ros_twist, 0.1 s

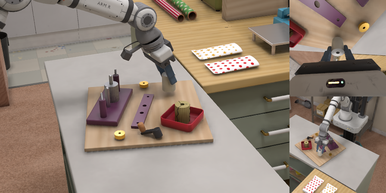R 755 121 73, 37 6 -93, -18 98 0, 40. Camera 299 -1129 708, 26 85 -47, 95 -31 -4

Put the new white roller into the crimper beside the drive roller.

twist: {linear: {x: -0.153, y: -0.030, z: 0.158}, angular: {x: -0.01, y: 0.06, z: 0.39}}
gripper: {position: 0.033}
